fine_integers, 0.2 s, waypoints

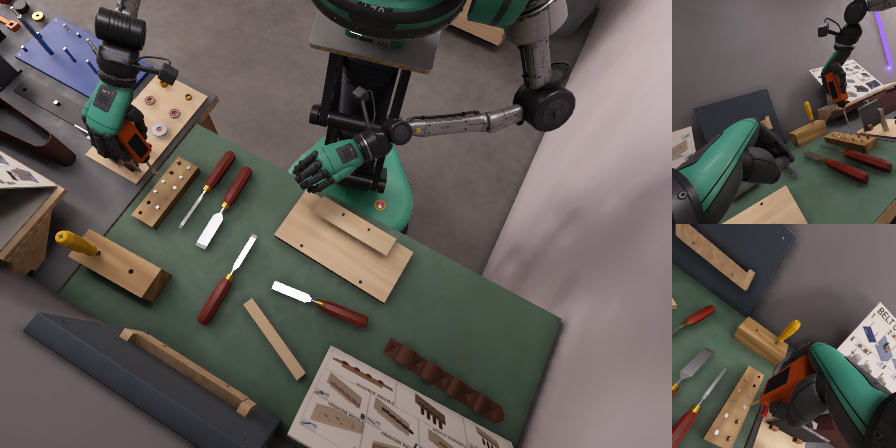R 417 -406 1025, 9 -2 -100, 96 -26 9, 36, tips 13 16 124, 19 66 125, 3 67 126, -13 64 122, -28 61 109. L 353 -82 959, 30 -66 -69, -66 38 -64, 0, tips 13 -49 121, 22 -49 125, 3 -49 124, -13 -51 122, -28 -53 110. Base. Camera 714 62 1732, -33 -5 -94, -25 97 4
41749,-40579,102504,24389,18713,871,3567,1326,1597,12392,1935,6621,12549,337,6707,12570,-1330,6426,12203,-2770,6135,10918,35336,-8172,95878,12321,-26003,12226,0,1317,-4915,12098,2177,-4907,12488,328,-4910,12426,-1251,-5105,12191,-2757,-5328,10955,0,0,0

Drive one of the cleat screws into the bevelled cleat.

41665,-40690,104166,24394,18715,851,2079,1282,5449,11207,1982,3985,11496,415,5089,11890,-1144,5528,11904,-2764,6132,10920,35337,-8160,95876,12321,-26006,12227,0,2058,-7972,10061,1825,-2800,11316,475,-3901,11857,-1253,-5162,12196,-2750,-5326,10956,-2,6,0
